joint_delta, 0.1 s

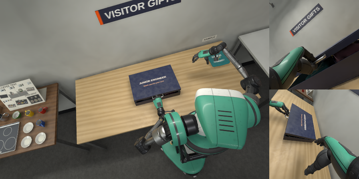R joints 56 46 -39 85 84 -80 -34, 543 -222 1125, 0 0 -100, 51 86 -1, 96, tips 15 -12 123, 21 106 124, 4 106 126, -12 107 121, -28 104 103. L joints -9 49 -45 110 -80 -51 118, 420 200 919, 77 -1 -64, -64 -1 -77, 0, tips 14 -41 123, 23 -49 125, 5 -47 122, -10 -43 56, -22 -41 51. Torso joints 395. Base. Camera -183 337 2270, 48 4 -87, -21 -96 -16

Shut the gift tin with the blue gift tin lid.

R499501500501500500500500t500500501i500500500m500500500r500500500l500502499 L499494495488491499507500t501485494i498509496m500503498r500500500l500500500 B500500500
